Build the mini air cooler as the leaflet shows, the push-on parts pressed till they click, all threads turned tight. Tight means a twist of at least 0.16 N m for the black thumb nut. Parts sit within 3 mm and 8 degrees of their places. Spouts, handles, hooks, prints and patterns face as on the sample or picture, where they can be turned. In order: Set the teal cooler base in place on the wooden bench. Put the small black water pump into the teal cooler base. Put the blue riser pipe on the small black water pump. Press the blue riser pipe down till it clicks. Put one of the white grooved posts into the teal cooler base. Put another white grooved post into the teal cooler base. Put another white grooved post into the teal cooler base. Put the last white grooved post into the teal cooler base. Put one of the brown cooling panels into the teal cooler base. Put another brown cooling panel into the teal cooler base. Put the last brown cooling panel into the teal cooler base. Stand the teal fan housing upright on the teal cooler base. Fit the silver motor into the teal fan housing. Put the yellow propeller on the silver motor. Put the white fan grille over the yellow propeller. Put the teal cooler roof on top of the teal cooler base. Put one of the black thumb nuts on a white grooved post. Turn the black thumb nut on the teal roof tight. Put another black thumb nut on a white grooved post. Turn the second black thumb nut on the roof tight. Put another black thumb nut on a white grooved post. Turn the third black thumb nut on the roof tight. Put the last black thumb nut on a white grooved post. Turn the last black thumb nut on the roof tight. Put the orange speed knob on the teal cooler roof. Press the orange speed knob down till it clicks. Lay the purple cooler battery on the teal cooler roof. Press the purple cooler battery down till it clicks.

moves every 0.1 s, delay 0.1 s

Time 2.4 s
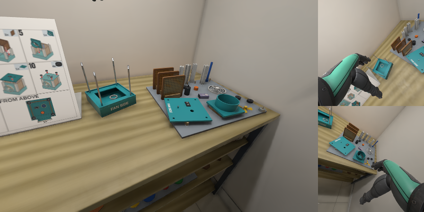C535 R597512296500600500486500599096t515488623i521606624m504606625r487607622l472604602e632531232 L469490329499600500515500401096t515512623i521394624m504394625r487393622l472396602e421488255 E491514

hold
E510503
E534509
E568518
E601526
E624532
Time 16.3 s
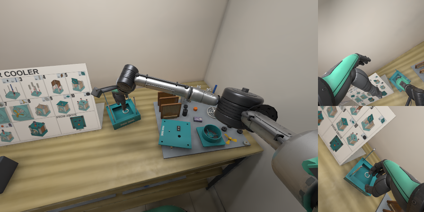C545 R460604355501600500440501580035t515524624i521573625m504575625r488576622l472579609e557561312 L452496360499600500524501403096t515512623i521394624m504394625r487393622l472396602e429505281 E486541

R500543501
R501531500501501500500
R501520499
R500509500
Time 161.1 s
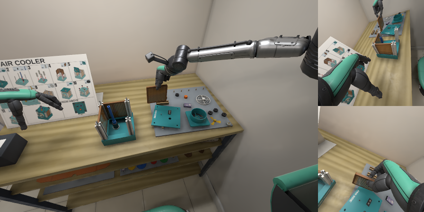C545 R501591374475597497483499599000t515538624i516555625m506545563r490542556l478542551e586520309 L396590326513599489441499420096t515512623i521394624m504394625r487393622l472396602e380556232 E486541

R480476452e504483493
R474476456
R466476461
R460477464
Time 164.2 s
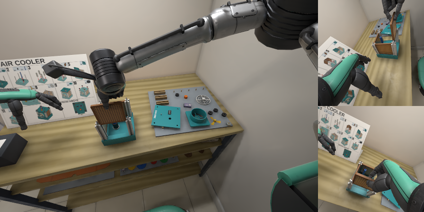C545 R458578330475597498484498599000t515538624i516555625m506545563r490542556l478542551e556505310 L396590326513599489441499420096t515512623i521394624m504394625r487393622l472396602e380556232 E486541

R500512500
R500516500
R500522500
R501525500e495511504
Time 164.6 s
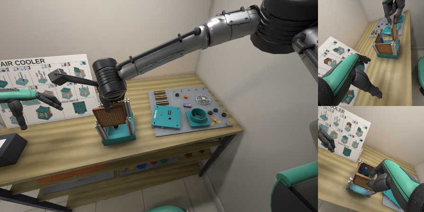C545 R458583330475597498484498599000t515538624i516555625m506545563r490542556l478542551e555508311 L396590326513599489441499420096t515512623i521394624m504394625r487393622l472396602e380556232 E486541

R501528500t503513495r500501500e493512504
R500528500e493513504
R500527500e493514504
R500524500e493512503
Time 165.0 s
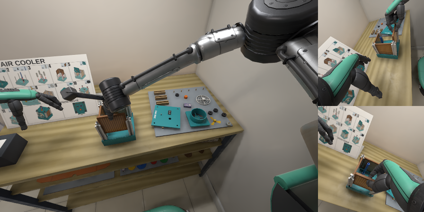C545 R458594330475597497483498599000t515538624i516555625m506545563r490543556l478542551e553512313 L396590326513599489441499420096t515512623i521394624m504394625r487393622l472396602e380556232 E486541

R501519500
R501515500
R501510500
R500507500
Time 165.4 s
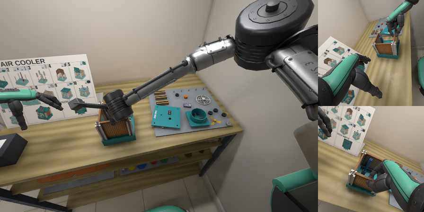C545 R458602331475597497483498599000t515538624i516555625m506545563r490543556l478542551e551517314 L396590326513599489441499420096t515512623i521394624m504394625r487393622l472396602e380557232 E486541

R500504500
R500502500
hold
hold
Rt501506498i501494498
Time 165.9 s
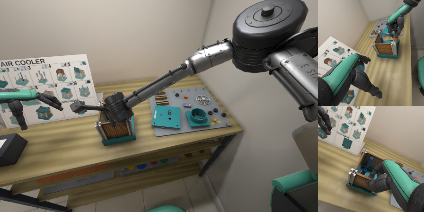C545 R458604331475597498483498599000t515538624i516555625m506545563r490543556l478542551e550518314 L396590326513599489441499420096t515512623i521394624m504394625r487393622l472396602e380557232 E486541

Rt499500500i500499500
Rt500499500i500501500
Rt500499500i500502500
Rt501498500i500502500
Rt500498500i499503500
Rt500496500i499504500
Rm500499504r500500503l500499503
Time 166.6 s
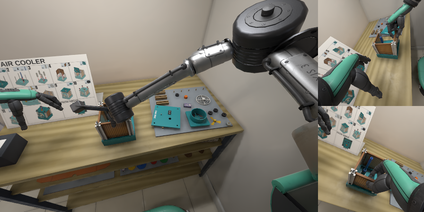C545 R458604331475597497483498599001t515535624i516558625m506545563r490543556l478542551e550518314 L396590326513599489441499420096t515512623i521394624m504394625r487393622l472396602e380557232 E486541

Rt500497500i500503500r500499504
Ri500502500m500499508r500498507l501498506
R500496500m500500505l501499503
R500489500m500501504r499501503l500500503
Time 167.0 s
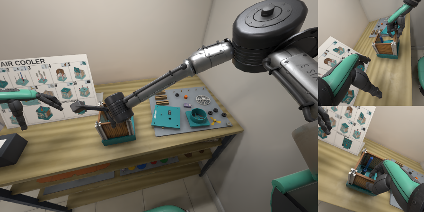C545 R458604331475597497483498599007t515531624i516563625m506544567r490541560l478540555e550518314 L396590326513599489441499420096t515512623i521394624m504394625r487393622l472396602e380557232 E486541

R500483500m500500502r500500502l500500502
R500481499m500500502r500500502
R500485499m500500502r500499502e501489497
R500491500m500500502l501500501e502492498
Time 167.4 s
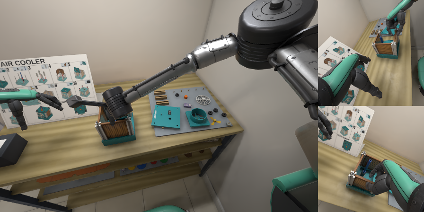C545 R458598330475597498483498599007t515531624i516563625m506544572r490541565l478540558e552516314 L396590326513599489441499420096t515512623i521394624m504394625r487393622l472396602e380557232 E486541

hold
hold
Rl500499501
hold
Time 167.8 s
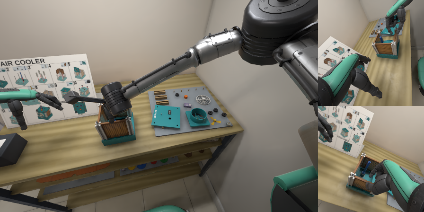C545 R458596330475597497483498599007t515531624i516563625m507544574r490541566l479540559e552514313 L396590326513599489441499420096t515512623i521394624m504394625r487393622l472396602e380556232 E486541

Rt500495502i500507502m499500505
Rt500482503i499520503m499504522
Rt500468501i502531501m498526543
Rt500465497i505532497m497551543
Rt500475496i506522496m500548526
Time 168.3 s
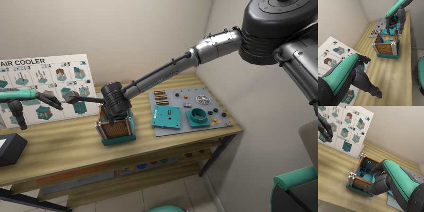C545 R458596330475597497483498599038t515513627i515584628m505549600r490541566l479539560e552514313 L396590326513599489441499420096t515512623i521394624m504394625r487393622l472396602e380556232 E486541

Rt500487497i506511497m503533506
Rm503518500
hold
hold
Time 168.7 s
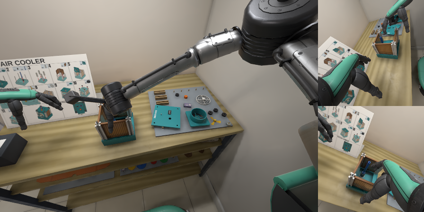C545 R458596330475597497483498599096t515488623i523604625m506602625r490541566l479539560e552514313 L396590326513599489441499420096t515512623i521394624m504394625r487393622l472396602e380556232 E486541

hold
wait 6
R501500500t500502501i501499500m500497500
R504501501500502499500t500501501i501501500m500499500
R509502503500504499500
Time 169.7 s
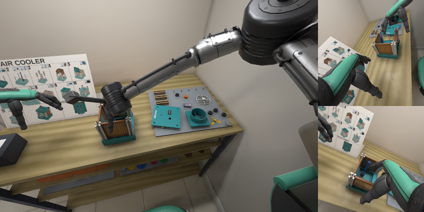C545 R459596331475597498483498599096t515489623i524602626m506605625r490541566l479539560e552514313 L396590326513599489441499420096t515512623i521394624m504394625r487393622l472396602e380556232 E486541

R518503505499508499500
R527504508498512499500i500502499
R535505510498516498500e516499500
R540506512498519497500e516497499
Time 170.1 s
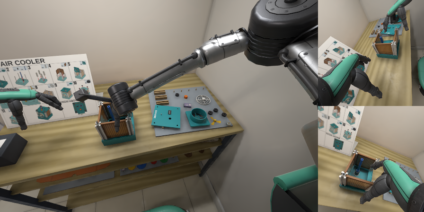C545 R467597333476597499496500600096t515489623i524602625m506605625r490541566l479539560e556514314 L396590326513599489441499420096t515512623i521394624m504394625r487393622l472396602e380556232 E486541

R542506513498520497500t500499500e515496498
R542508513498520497500
R542507513498520497500
R543506513497520496500
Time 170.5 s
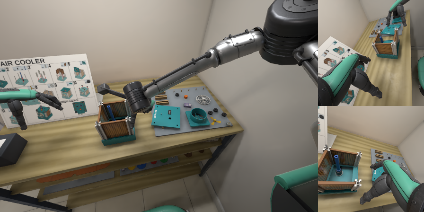C545 R483600338480598503524502597096t515488623i524601626m506605625r490541566l479539560e562513313 L396590326513599489441499420096t515512623i521394624m504394625r487393622l472396602e380556232 E486541

R543507512497520496500e517501498
R543507513498520497500e515500497
R542507513498520497500
R542506513497520497500
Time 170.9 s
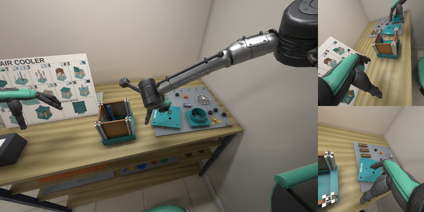C545 R499602343484599504547504588096t515488623i524601626m506605625r490541566l479539560e569514312 L396590326513599489441499420096t515512623i521394624m504394625r487393622l472396602e380556232 E486541

R542506513497520497500e520512498
R542507513498520497500e522515498
R542507513498520496500
R542506514498520496500e518513497
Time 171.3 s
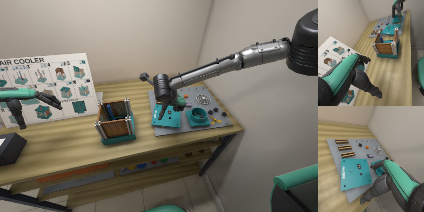C545 R516605348489599504569505572096t515488623i524601626m506605625r490541566l479539560e578518311 L396589326513599489441499420096t515512623i521394624m504394625r487393622l472396602e380556231 E486541

R543508513497520497500e518518496
R542507514498520497500e516514496
R542505514498520497500
R542508512498520497500
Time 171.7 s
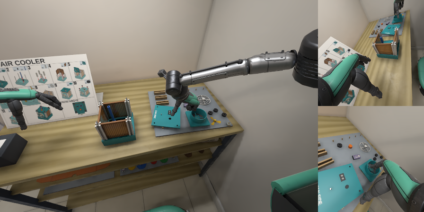C545 R535609354495600503588503547096t515488623i524601626m506605625r490541566l479539560e585524310 L396590326513599490441499420096t515512623i521394624m504394625r487393622l472396602e380557231 E486541

R542508513498520497500
R539510513498518497500
R533512511498515497500
R525513508499512498500e499504501
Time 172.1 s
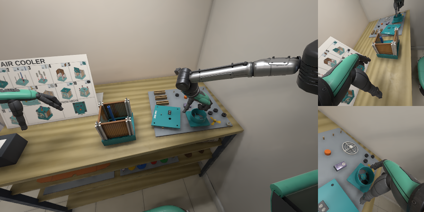C545 R551612360499600501598501522096t515488623i524601626m506605625r490541566l479539560e589528308 L396590326513599489441499420096t515512623i521394624m504394625r487393622l472396602e380557232 E486541

R515512504500507499500e497503502
R507510502500503499500e497504502
hold
R500502500
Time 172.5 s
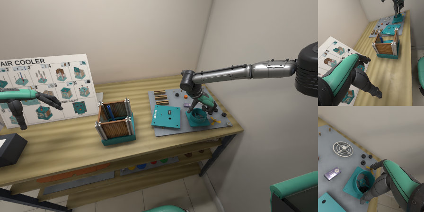C545 R557617361501600500599499513096t515488623i524601626m506605625r490541566l479539560e589529309 L396590326513599489441499420096t515512623i521394624m504394625r487393622l472396602e380556232 E486541

hold
R500500500
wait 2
R500501500
R499503500
R499507500
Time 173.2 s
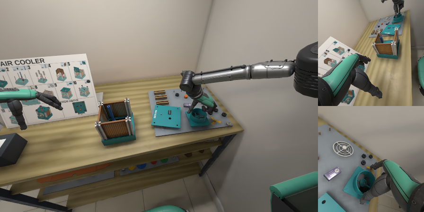C545 R557617361501600500599499513096t515488623i524601626m506605625r490541566l479539560e588530309 L396590326513599489441499420096t515512623i521394624m504394625r487393622l472396602e380556232 E486541

R500509499
R500510499
R500509500
R500507500
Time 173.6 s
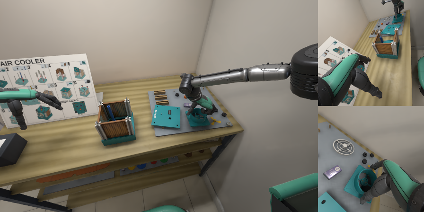C545 R557621361501600500599499513096t515488623i524601626m506605625r490541566l479539560e587531309 L396590326513599489441499420096t515512623i521394624m504394625r487393622l472396602e380556232 E486541

R500504500
Re502505499
hold
R500500500500501500500
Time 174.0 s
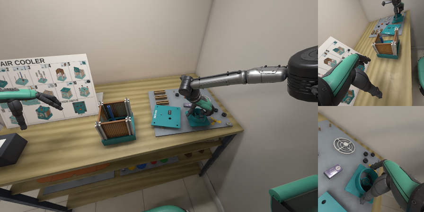C545 R557623361501600500599499513096t515488623i524601626m506605625r490541566l479539560e587533310 L396590326513599489441499420096t515512623i521394624m504394625r487393622l472396602e380557232 E486541

R500500500t500504501i500501499m500497500
Rt500506501i500499499m500495500
Rt500507501m500495500
Ri500502499m500495500
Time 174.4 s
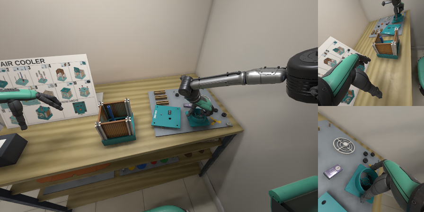C545 R557623361501600500599499512092t515492624i523597627m506601625r490541566l479539560e587534310 L396590326513599489441499420096t515512623i521394624m504394625r487393622l472396602e380556232 E486541

Rm500495500
Rt500497500i500508498m500495500
Rm500495500
Rm500495500
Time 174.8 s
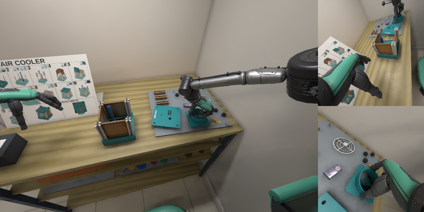C545 R557623361501600500599499512088t515494625i523600626m506595625r490541566l479539560e587534310 L396590326513599489441499420096t515512623i521394624m504394625r487393622l472396602e380556232 E486541

Rm500495500
Rm500495500
Rm500495500
Rm500495500
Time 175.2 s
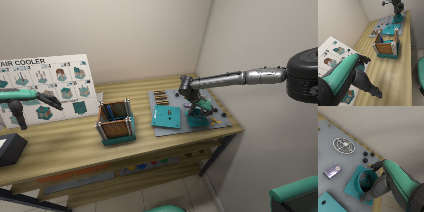C545 R557623361501600500599499512089t515492624i523603625m506589625r490541566l479539560e587534310 L396590326513599489441499420096t515512623i521394624m504394625r487393622l472396602e380556232 E486541

Rm500495500
Rt500510502i500497501m500497500l500500499
Rt500521503i500492502m500494499r500500497l501500497
Rt500528503i500489503m500490498
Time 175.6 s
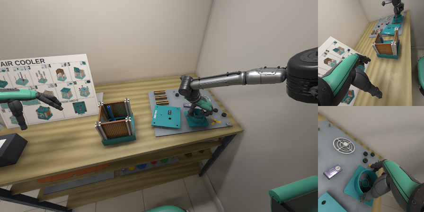C545 R557623361501600500599499512086t515493624i523601626m506587626r490541566l478539559e587534310 L396590326513599489441499420096t515512623i521394624m504394625r487393622l472396602e380556232 E486541

R500499500t500522502m500487498r500500497l501501497
R500494500t500518501i500495501m500482497r500500497l501501497
R500488500i500496501m500481497
R500484500t499518501r500500497l500500498
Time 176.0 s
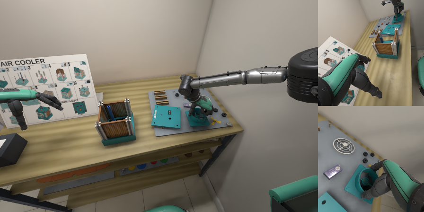C545 R557622361501600500599499512078t516499626i523594628m506590625r490540562l479540555e587534309 L396590326513599489441499420096t515512623i521394624m504394625r487393622l472396602e380556232 E486541

R501484499l500500498
Rr500501497l500500498
R500495500
Rr500501498l500501499
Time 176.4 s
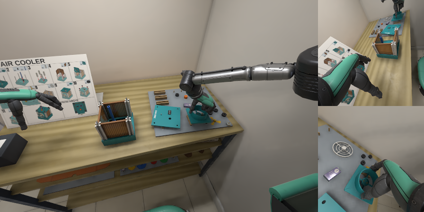C545 R557617361501600500599499512078t516499625i524593628m506590625r490541558l479540553e589531309 L396590326513599489441499420096t515512623i521394624m504394625r487393622l472396602e380556232 E486541

hold
hold
R497498499500500502500t498519501r500501499l500501499
R493496499500499505500
R487493498499499508500
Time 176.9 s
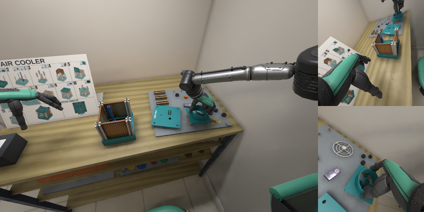C545 R557616361500600500599500512078t515499625i524593628m506590625r490542557l478541551e589531308 L396590326513599489441499420096t515512623i521394624m504394625r487393622l472396602e380556232 E486541

R482491497498499511500
R475488496497499515500e507496496
R471486496497499518500e508494495
R469485496497499520500
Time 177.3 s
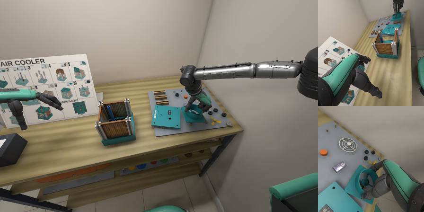C545 R549613360486599497598515514078t515498625i524593628m506589625r490542556l478542551e591530307 L396590326513599489441499420096t515512623i521394624m504394625r487393622l472396602e380556232 E486541

R469485496497499520500
R469486495497499520500
R468485495497499520500
R468486495497499520500
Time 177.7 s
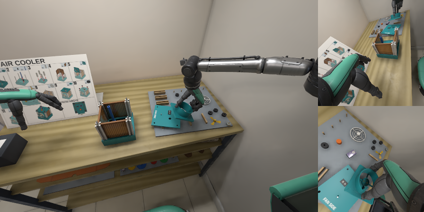C545 R535607358460591493590541514078t515498625i524593628m506589625r490542556l478542551e595530305 L396590326513599489441499420096t515512623i521394624m504394625r487393622l472396602e380556232 E486541

R468486495497499519500
R469487495497499519500e502502499
R468486496497499520500e502502499
R468487496497499520500
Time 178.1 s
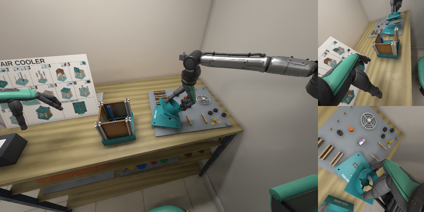C545 R521602356437577489576564512078t515498625i524593628m506589625r490542556l478542551e596531304 L396590326513599489441499420096t515512623i521394624m504394625r487393622l472396602e380556232 E486541

R468487496497499520500
R468487495497498520500t500519501i499498500r499501499
R468487495497499520500
R468487495497499520500
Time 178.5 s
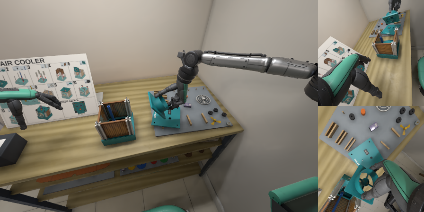C545 R509596354421559485558580510078t515498625i524593628m506589625r490542556l478542551e597533304 L396590326513599489441499420096t515512623i521394624m504394625r487393622l472396602e380556232 E486541

R467488495497499519500
R467488496497499519500t501520502m500484498
R466488495497499520500e494511503
R468490496497499520500
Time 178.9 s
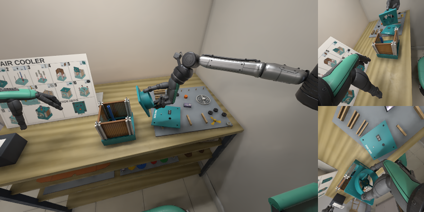C545 R493590352407533481532595507078t515497625i523592628m506588625r490543556l478542551e595538305 L396590326513599489441499420096t515512623i521394624m504394625r487393622l472396602e380556232 E486541

R470493496497499518500
R475499496498499515500
R481503497498499511500
R489506498499500507500
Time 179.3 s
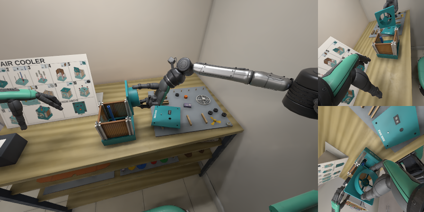C545 R482586350403510479510599503078t515497625i523592628m506588626r490543556l478542551e592544306 L396590326513599489441499420096t515512623i521394624m504394625r487393622l472396602e380556232 E486541

R494506499
R499505499500500501500
hold
hold
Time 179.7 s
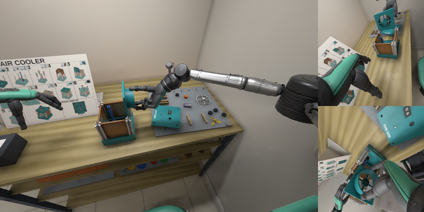C545 R478588350402502479501600503078t515497625i523592628m506588626r490543556l478542551e591548306 L396590326513599489441499420096t515512623i521394624m504394625r487393622l472396602e380556232 E486541

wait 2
R499500500
R499501500t499520502m500485498
R499502499
R499503499
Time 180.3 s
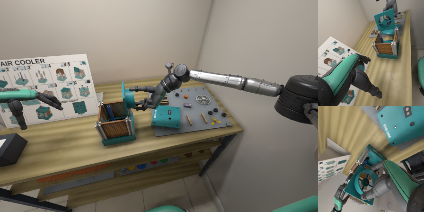C545 R478589350402502479501600502078t515497625i523592628m506588626r490543556l478542551e590548307 L396590326513599489441499420096t515512623i521394624m504394625r487393622l472396602e380556232 E486541

R499504499499500500500
R499504500
R500503500
R500502500
